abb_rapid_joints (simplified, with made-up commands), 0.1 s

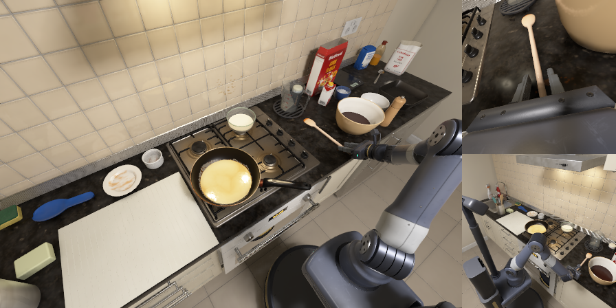R joints 56 39 100 85 46 53, 471 -322 15, 82 6 -56, 7 -100 -1, 36. Torso joints 467. Base. Camera 137 483 792, 56 -29 -78, -47 -88 -1
MoveAbsJ [55.9,38.9,99.7,84.8,46.1,53.4], v10, fine, tool0;
g_MoveTo 36.1;
Set_torso [467.1];
Set_base [0.0,0.0,0.0];

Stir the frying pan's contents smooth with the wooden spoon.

MoveAbsJ [56.0,39.5,99.7,85.4,46.1,52.6], v30, fine, tool0;
Set_base [0.0,-0.1,0.0];
